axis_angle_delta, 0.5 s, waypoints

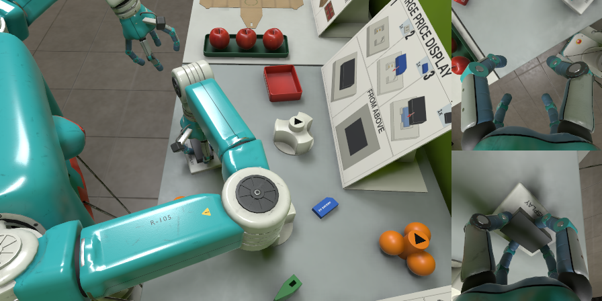R 397 -36 24, 0 0 -100, 15 99 0, 61, tips 0 -37 123, 24 0 122, 0 38 123, -24 0 122. L 390 182 157, 31 -9 -95, -31 -95 0, 80, tips 0 46 124, 46 0 123, 0 -46 123, -46 0 123. Camera 236 -492 667, 26 53 -81, 89 -46 -1

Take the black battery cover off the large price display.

right position: -0.1 -0.1 -1.2; rotation: 0.64 -0.76 -0.04 6.4; gripper: 4.7; thumb: 0.0 3.7 -1.8; index: -4.1 0.0 -3.2; middle: 0.0 -4.9 -3.1; ring: 4.0 0.0 -3.2
left position: 0.0 0.0 0.0; rotation: 0.00 -0.02 -1.00 0.2; thumb: 0.0 0.0 0.0; index: 0.0 0.0 0.1; middle: 0.0 0.0 0.1; ring: 0.0 0.0 0.1
